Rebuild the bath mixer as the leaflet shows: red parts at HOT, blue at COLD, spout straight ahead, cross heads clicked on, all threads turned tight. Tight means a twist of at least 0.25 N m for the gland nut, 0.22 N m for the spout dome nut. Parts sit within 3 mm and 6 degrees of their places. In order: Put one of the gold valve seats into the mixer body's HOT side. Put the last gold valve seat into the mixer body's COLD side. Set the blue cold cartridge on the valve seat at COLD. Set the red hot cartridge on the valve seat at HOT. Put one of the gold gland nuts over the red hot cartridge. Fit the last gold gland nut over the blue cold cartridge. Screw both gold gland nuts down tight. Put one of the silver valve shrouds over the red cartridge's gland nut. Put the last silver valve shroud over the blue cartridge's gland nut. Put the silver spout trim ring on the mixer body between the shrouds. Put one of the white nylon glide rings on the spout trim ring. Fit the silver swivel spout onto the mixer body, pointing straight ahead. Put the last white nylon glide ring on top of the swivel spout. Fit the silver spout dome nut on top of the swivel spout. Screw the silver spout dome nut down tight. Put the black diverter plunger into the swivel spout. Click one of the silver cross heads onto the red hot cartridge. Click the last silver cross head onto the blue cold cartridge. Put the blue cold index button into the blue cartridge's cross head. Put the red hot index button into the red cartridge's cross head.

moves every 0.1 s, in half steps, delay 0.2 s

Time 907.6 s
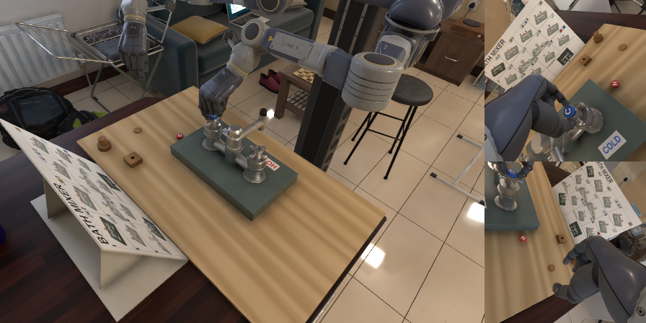C547 R435635464500600500504500400024t515520625i515574626m507543574r490540566l478539559e470603553 L491638423499600498584502554012t515473625i515435626m507455562r490458556l478458551e571580383

Lm500502508r500501506
Lm500501507r500501504l501501505
Lm500500505r500500503
L503494500r500500502l500500503
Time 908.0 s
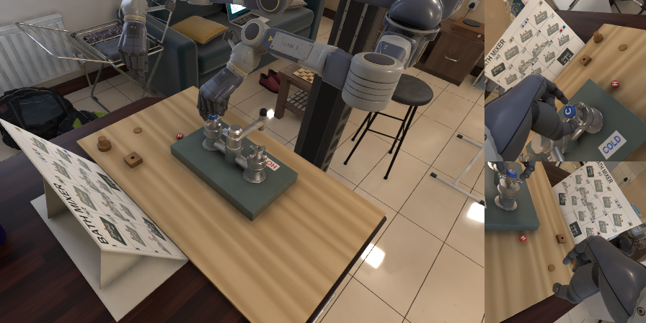C547 R435635464500600500504500400024t515520625i515574626m507543574r490540566l478539559e470603553 L491638423499600498584502554021t515478625i515428626m507457568r490460560l478459553e571580383

L503486500r500500502l500500502
L503480500m499500501r500500502
L503480500r500500502
L503484500r500500502l501500501
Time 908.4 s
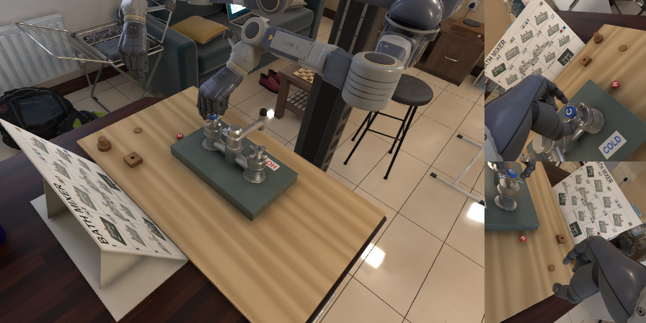C547 R435635464500600500504500400024t515520625i515574626m507543574r490540566l478539559e470603553 L491637423499600498584502554021t515478625i515428626m507457573r490460563l478460558e571579383

hold
L504496499l500501501
Ll500501501
hold
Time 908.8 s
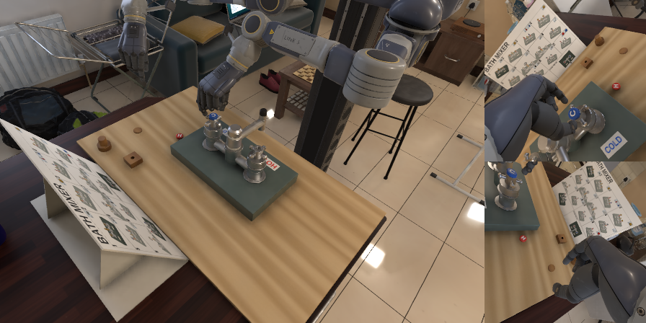C547 R435635464500600500504500400024t515520625i515574626m507543574r490540566l478539559e470603553 L491634423499600498584502553021t515478625i515428626m506457574r490460566l479460559e571578383

R510506493500502500500t500503499i500495499 L504488502
R525520483500508500500t500511498i501487497m500500499r500500498l501500499 L506466500500502500500
R541538468500516500500t500504499i500495499m500500501r500499500l501500500 L524462481500506500500e532480485
R555556453499524501500t501511498i501490498m500500498r500500498l500500499 L555476451500512500500e579484462
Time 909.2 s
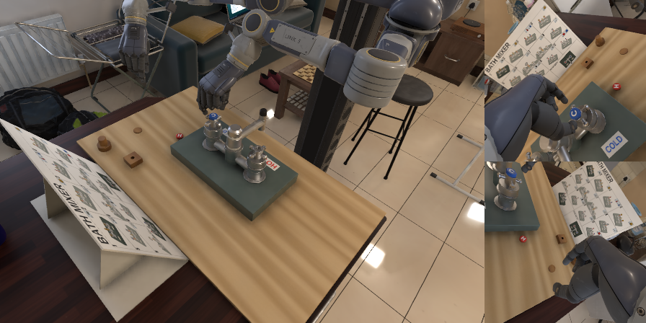C547 R436636463500600500503500400021t515521624i515571625m507543574r490540566l478539559e470603553 L491632423499600498585502553021t515478625i515428626m506457574r490460566l479461560e571578383

R570570440499530501500t500497501i499506501m500500501r500500501l500500501 L580490425500516500500e612502451
R579576435499532501500 L591500413500516500500e634514452
R576574437499530501500 L592508414503516500500e639522466
R568570441497528500500i500502501 L591508416501516499500e640526482
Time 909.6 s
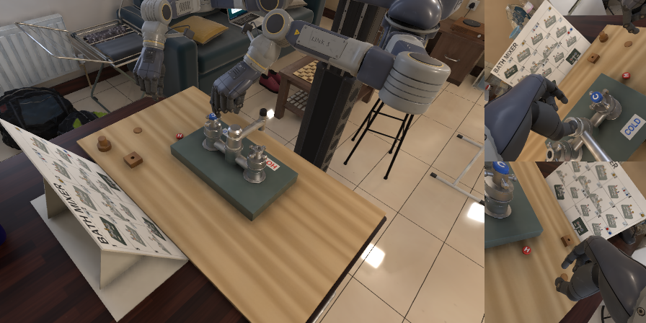C547 R448650452500600499484499401012t515528623i515566624m507543573r490540565l479539559e471608553 L504628411499600498589502545021t515478625i515428626m506457574r490460566l479461560e586575376

R555558453497524500500 L591508416501516499500e645530496
R540542467499518501500 L591508416500516500500e640532512
R524524481499512501500 L591508416500516500500e632532524
R512510495 L591508416500518500500e614534534
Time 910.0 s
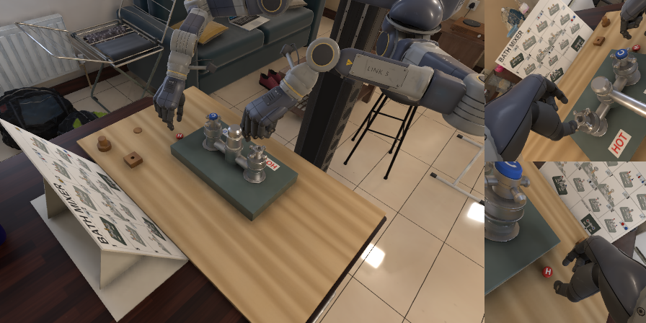C547 R461664440500600498465498406018t515524624i515570626m507543574r490540566l479539560e470616545 L523630392499600499594501534021t515478625i515428626m506457574r490460566l479461560e618580371

L591508413499516499500e599538538
L591508413499516499500e583538541
L590508414500518497500e563536537
L590508414501518499500e549534534
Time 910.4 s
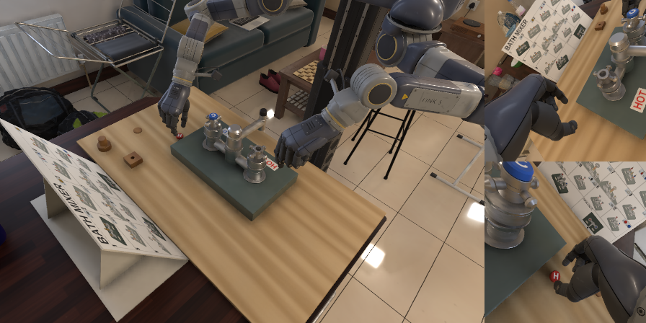C547 R464666438499600498462497408018t515524624i515570626m507543574r490540566l479539560e471619542 L543632372499600499597501522021t515478625i515428626m506457574r490460566l479461560e644588378

L586508420500516500500
L580506425499514499500
R501498501 L567504437499512499500
L549504456499510499500e504506504
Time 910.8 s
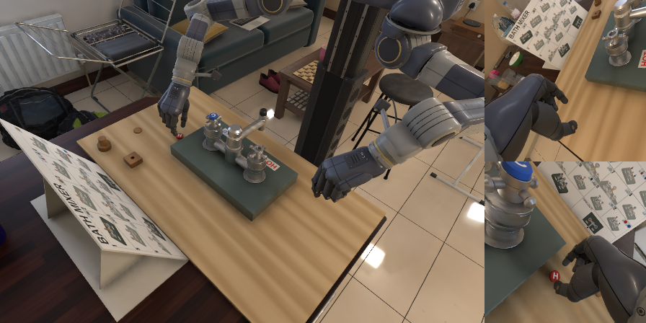C547 R463666438499600498462498408018t515524624i515570626m507543574r490540566l479539560e470619542 L562634354499600500599501510021t515478625i515428626m506457574r490460566l479461560e657596386

L527502476499506499500e500496500
L512500492
hold
hold
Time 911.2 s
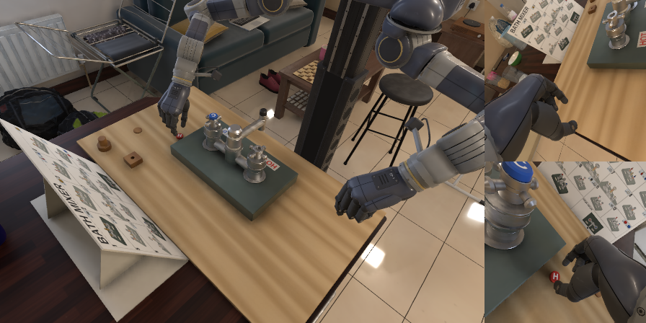C547 R463666438499600498462498408018t515524624i515570626m507543574r490540566l479539560e470619542 L571634345499600500600501504021t515478625i515428626m506457574r490460566l479461560e659599387

hold
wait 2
R498500504 L497498505
hold
hold
